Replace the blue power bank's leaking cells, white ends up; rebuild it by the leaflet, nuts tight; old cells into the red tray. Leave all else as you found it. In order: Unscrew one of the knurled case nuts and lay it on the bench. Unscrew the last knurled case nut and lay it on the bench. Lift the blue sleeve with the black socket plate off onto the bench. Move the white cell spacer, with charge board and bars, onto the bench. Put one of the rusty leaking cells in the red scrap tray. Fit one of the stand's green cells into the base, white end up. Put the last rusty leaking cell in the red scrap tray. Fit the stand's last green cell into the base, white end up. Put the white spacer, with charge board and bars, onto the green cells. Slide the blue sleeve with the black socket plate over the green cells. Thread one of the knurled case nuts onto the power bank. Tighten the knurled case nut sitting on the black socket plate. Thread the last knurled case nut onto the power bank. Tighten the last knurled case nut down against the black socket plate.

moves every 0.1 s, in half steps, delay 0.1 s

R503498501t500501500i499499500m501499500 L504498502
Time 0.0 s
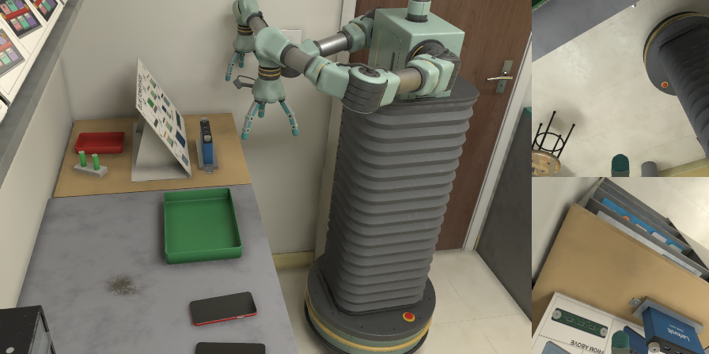C533 R483682705500600500521500402143t500418647i571541647m429541647e523649654 L503668570500600500479500598142t500582647i571459647m429459647e560619529

Rt500506500i492496501m508496501
Rt500524506i476486506m524486506
Rt500539507i472484506m528484506
R502498503t500538504i472484503m528484503 L501496502
Rt500525500i475485499m525485499
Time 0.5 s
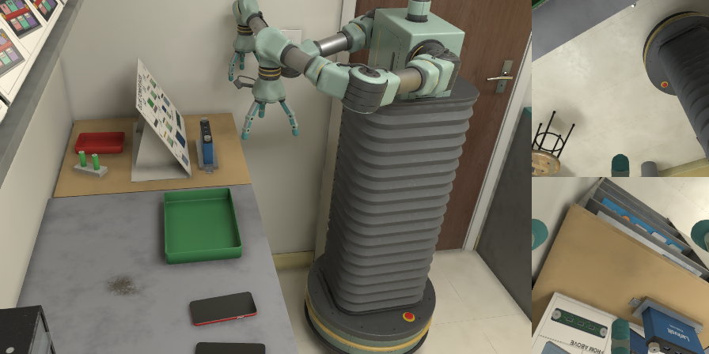C533 R483682705500600500521500402106t500440652i552530651m448530651e523649654 L503668570500600500479500598142t500582647i571459647m429459647e560620529

Rt500514497i481489497m519489497
Rt500511496i486492496m514492496
Rt500511495i491495496m509495496
hold
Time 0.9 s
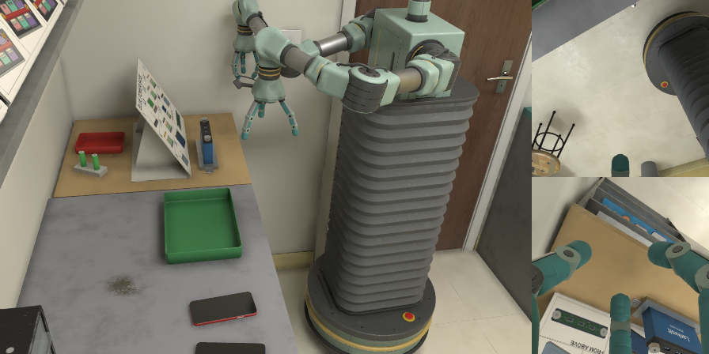C533 R483682705500600500521500402047t500468651i527515650m473515650e523649654 L503668570500600500479500598142t500582647i571459647m429459647e560619529

hold
Rt500501499
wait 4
R504496502
hold
R505494504
hold
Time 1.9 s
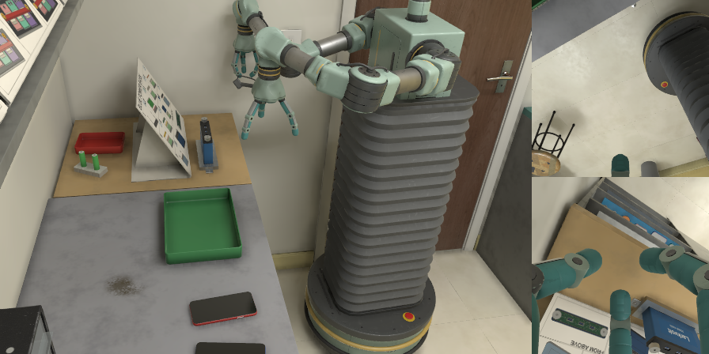C533 R483682705500600500521500402035t500475647i522513647m478513647e523649654 L503668570500600500479500598142t500582647i571459647m429459647e560619529

R504496502
hold
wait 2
B500499505
B500498513
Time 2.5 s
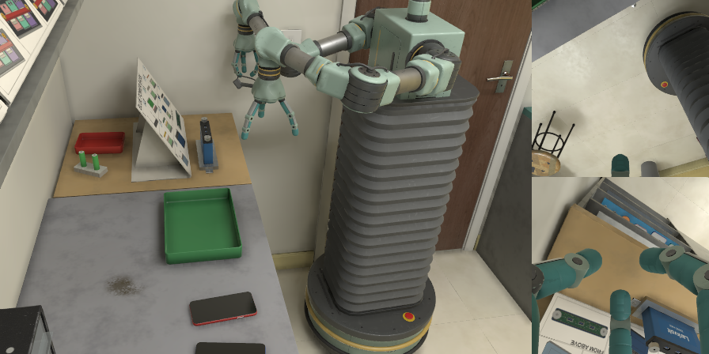C533 R483681705500600500521500402035t500475647i522513647m478513647e523648654 L503668570500600500479500598142t500582647i571459647m429459647e560619529

B500497522
B501496530
B501494538
B501493546
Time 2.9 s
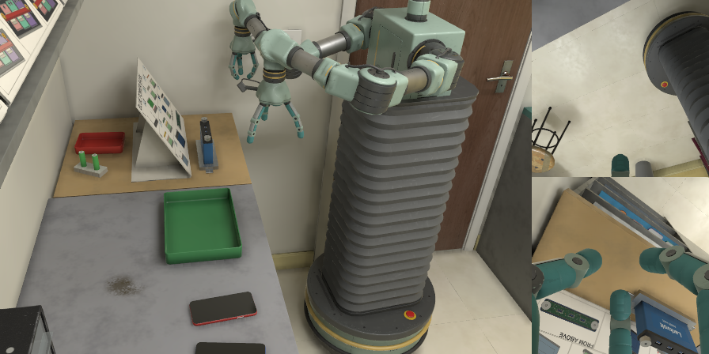C533 R480681698500600500527500404035t500475647i522513647m478513647e523648649 L508668564500600500473500596142t500582647i571459647m429459647e566619526

B501492553
B501492560
B501491566
L504498502 B501490571
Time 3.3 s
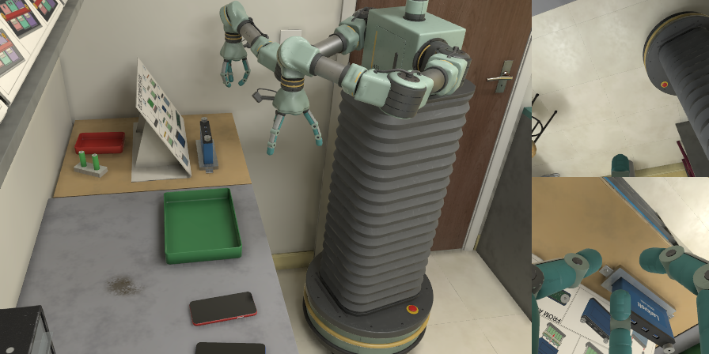C533 R472681679500600500541500409035t500475647i522513647m478513647e522648637 L520668551500600500459500591142t500582647i571459647m429459647e584619522

B502489576
B502488580
B502488582
B502488584
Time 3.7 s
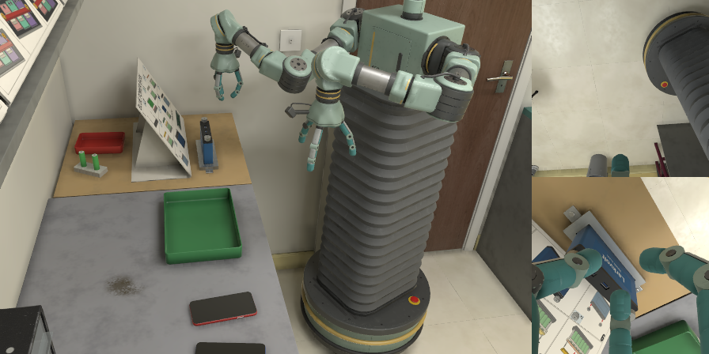C533 R467681650500600500560500420035t500475647i522513647m478513647e525648620 L542668535500600500440500580142t500582647i571459647m429459647e610619521

B502488585
B502487586
B502488585
B502488583
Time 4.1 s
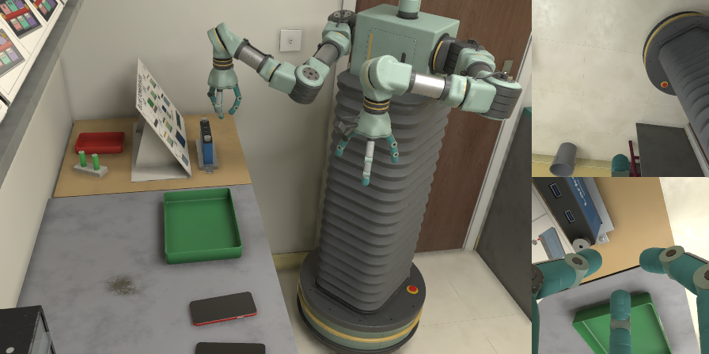C533 R469681616500600500578500437035t500475647i522513647m478513647e533648601 L570668523500600500422500563142t500582647i571459647m429459647e640620526

B501488580
B501489577
B501490572
B502490567
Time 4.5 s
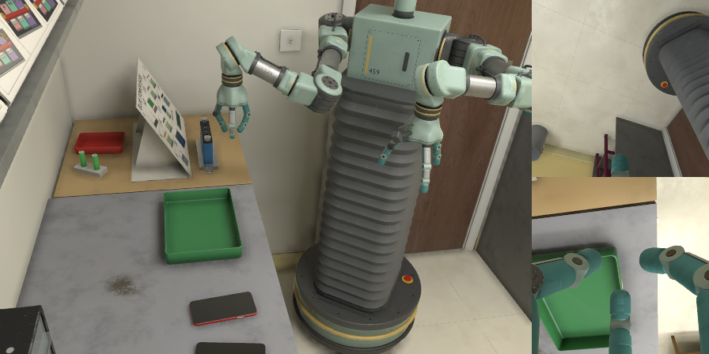C533 R479681585500600500591500457035t500475647i522513647m478513647e544648586 L599668519500600500409500543142t500582647i571459647m429459647e666620538

B501491561
B501492555
B501493547
B501494540
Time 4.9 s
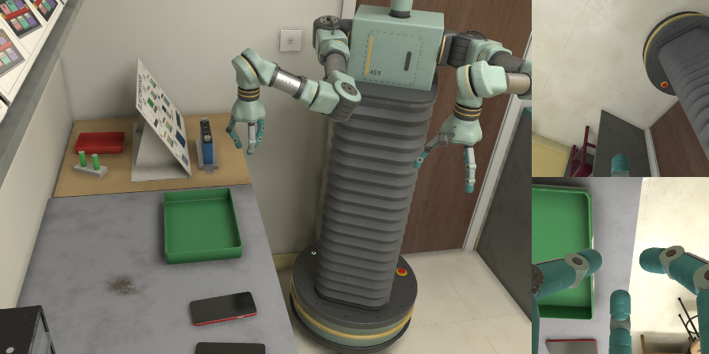C533 R491681564500600500597500475035t500475647i522513647m478513647e555649576 L621668520500600500403500525142t500582647i571459647m429459647e683620552

B500496532
B500497524
B500498515
hold
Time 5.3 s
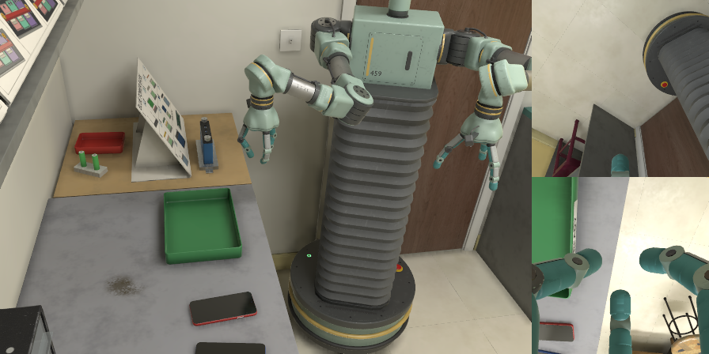C533 R499681553500600500599500484035t500475647i522513647m478513647e562649572 L633668523500600500401500516142t500582647i571459647m429459647e692620560

hold
hold
R496496505 B500500500
R484492512
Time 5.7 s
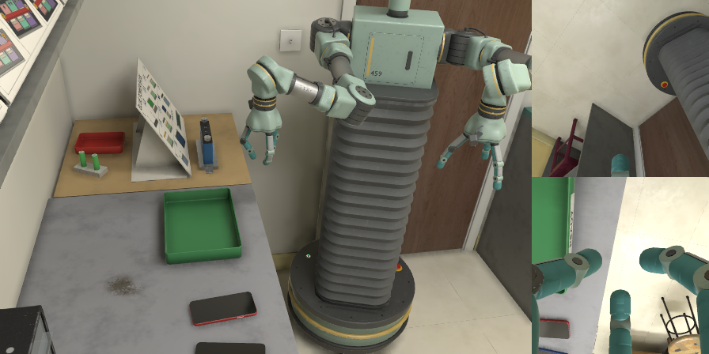C533 R501681552500600500599500485035t500475647i522513647m478513647e563649571 L634668523500600500401500515142t500582647i571459647m429459647e693620561

R459482526499498503500
R427472546500494507500e451478491
R396460568499492510500e430460487
R370452594500490512500e412442487
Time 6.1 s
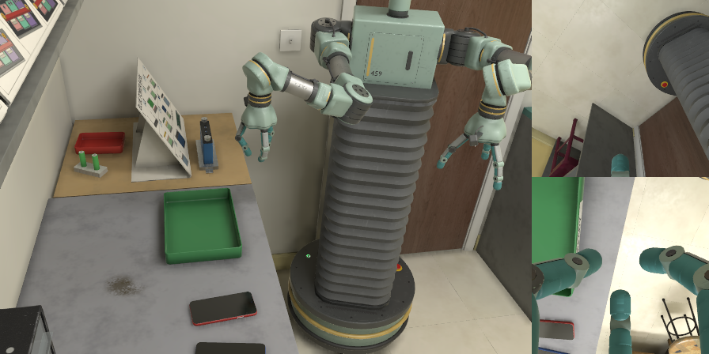C533 R495679555498600500599502487035t500475647i522513647m478513647e559647571 L634668523500600500401500515142t500582647i571459647m429459647e693620561

R352448622500490512500e390428491
R343448649503488512500e379416499
R345454674502488511500e367408511
R356466695504486510500e361406524
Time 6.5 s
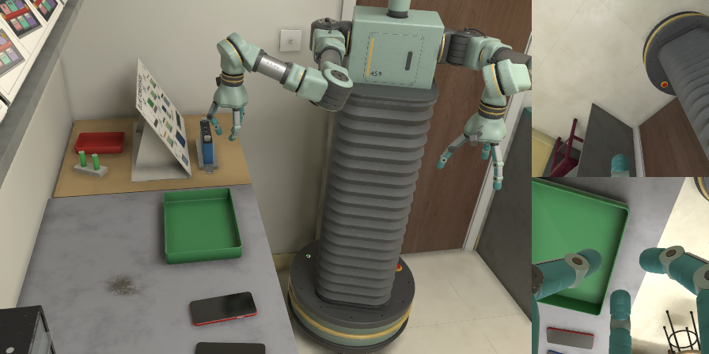C533 R473672572492600500599508492035t500475647i522513647m478513647e543635569 L634668523500600500401500515142t500582647i571459647m429459647e693620561

R376482711503486505500e353402541
R401502717504486502500e357402555
R426524712504486500500e366404568
R455544699504484495500e375412579
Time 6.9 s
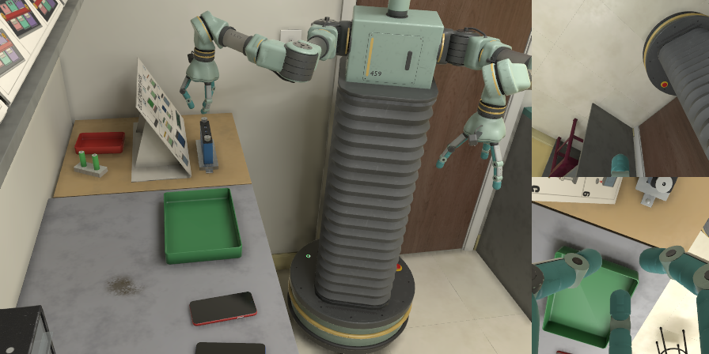C533 R451668605489599500599511500035t500475647i522513647m478513647e519618575 L634668523500600500401500515142t500582647i571459647m429459647e693619561

R480558678503484493500e389426582
R500564654502482489500e401438584
R515566625501484490500e417454579
R523562599501484490500e432466569
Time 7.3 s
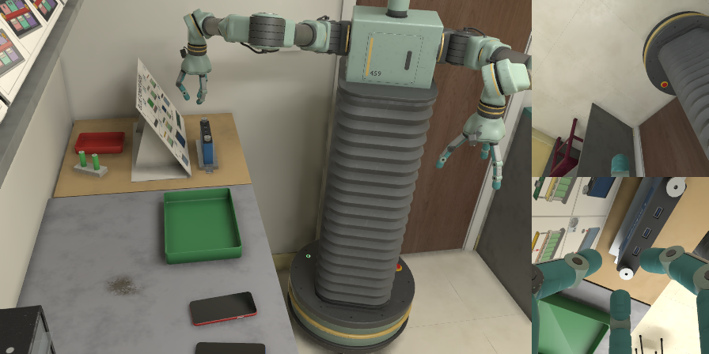C533 R445677635493600501599507509035t500475647i522513647m478513647e499603589 L634668523500600500401500515142t500582647i571459647m429459647e693620561

R525554574499488491500e448478556
R523538552500490493500e465488539
R518524531e481494522
Re494500506
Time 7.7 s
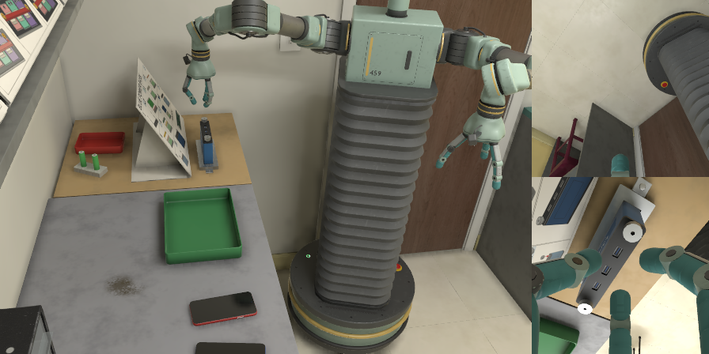C533 R448686649499600500599501517035t500475647i522513647m478513647e488598600 L634668523500600500401500515142t500582647i571459647m429459647e693620561

hold
hold
hold
hold
hold
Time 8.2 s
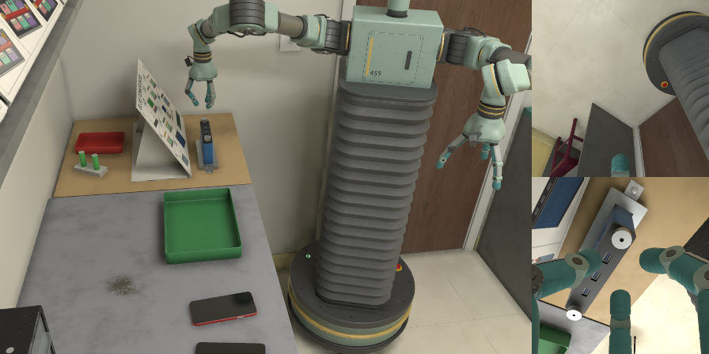C533 R450688651500600500598500518035t500475647i522513647m478513647e487598602 L634668523500600500401500515142t500582647i571459647m429459647e693620561

hold
R504496500
hold
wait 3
R504502502500540500500
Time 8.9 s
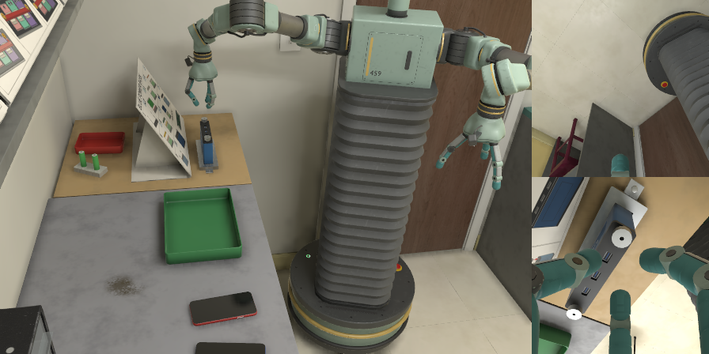C533 R450688651500600500598500518035t500475647i522513647m478513647e487598601 L634668523500600500401500515142t500582647i571459647m429459647e693620561

R502506503500578500500
R502508503500610500500
R501510502500622500500
R501510502500624500500
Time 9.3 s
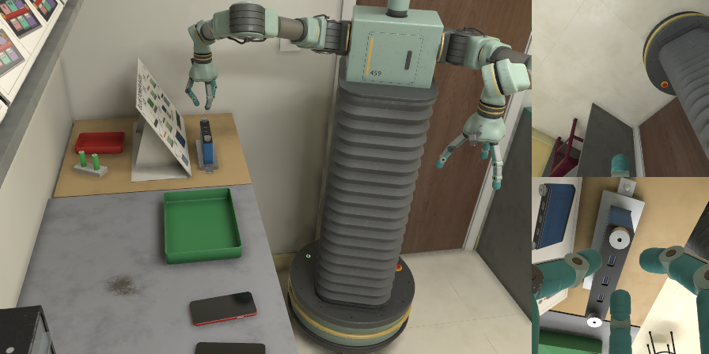C533 R450689651500600500599500485035t500475647i522513647m478513647e487603599 L634668523500600500401500515142t500582647i571459647m429459647e693620561

R502510503498626501500
R502510503498626501500
R503510505498626501500
R502510503500626500500
